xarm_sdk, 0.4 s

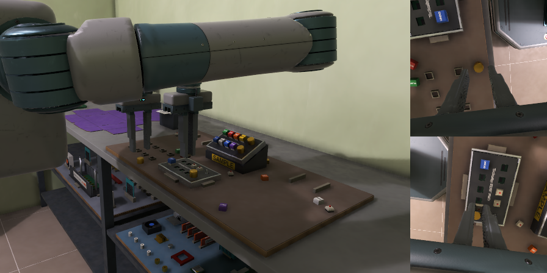R 462 -23 98, 0 0 -100, 100 0 0, 15. L 413 168 70, 0 0 -100, -100 0 0, 38. Base. Camera -46 -742 397, 59 75 -28, 79 -61 3
right.set_servo_cartesian([462.2, -22.7, 97.8, 179.8, 0.1, 90.1])
right.set_gripper_position(97)
left.set_servo_cartesian([413.1, 168.0, 69.8, 180.0, 0.2, -89.8])
left.set_gripper_position(249)
base.move(0.0, 0.0, 0.0)

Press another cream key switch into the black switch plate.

right.set_servo_cartesian([462.4, -24.1, 90.5, 179.8, -0.2, 90.2])
right.set_gripper_position(49)
left.set_servo_cartesian([413.4, 167.1, 68.9, 179.9, 0.2, -89.8])
base.move(0.0, 0.1, 0.0)
